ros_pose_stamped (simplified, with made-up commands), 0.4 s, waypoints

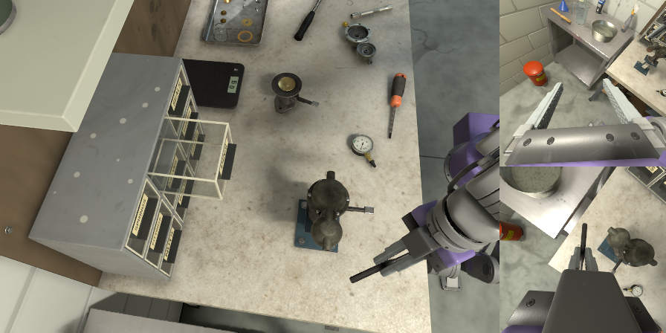R 293 -515 255, 17 -30 -94, -86 -51 1, 9. L 362 62 355, 42 -67 -62, -70 -67 24, 80. Camera 434 -681 836, -44 -11 -89, -15 99 -5
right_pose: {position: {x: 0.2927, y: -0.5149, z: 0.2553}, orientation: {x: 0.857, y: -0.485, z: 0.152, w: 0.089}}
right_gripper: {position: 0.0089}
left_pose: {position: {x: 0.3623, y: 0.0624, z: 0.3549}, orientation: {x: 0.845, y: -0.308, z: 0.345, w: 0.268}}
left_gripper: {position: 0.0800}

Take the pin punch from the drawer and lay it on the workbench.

right_pose: {position: {x: 0.2609, y: -0.4602, z: 0.1214}, orientation: {x: 0.825, y: -0.534, z: 0.157, w: 0.095}}
right_gripper: {position: 0.0004}
left_pose: {position: {x: 0.3623, y: 0.0622, z: 0.3550}, orientation: {x: 0.845, y: -0.308, z: 0.345, w: 0.268}}
